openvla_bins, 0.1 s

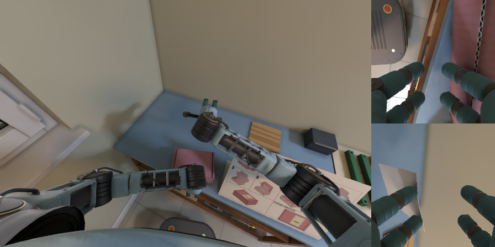R 102 -51 619, 20 -29 94, 13 -94 -32, 45, tips 19 -24 130, 19 37 132, -19 37 132, -19 -20 131. L 37 289 652, 2 50 86, 16 -85 50, 17, tips 19 16 131, 19 -17 131, -19 -17 131, -19 16 130. Base. Head 9 52. Camera 745, 0 -62 -78

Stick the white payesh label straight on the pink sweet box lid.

128 128 128 128 128 128 102 128 128 128 128 128 128 128 128 128 128 128 128 127 121 134 128 128 128 40 128 128 128 128 128 128 128 128 128 128 128 128 128 128 128 128 128
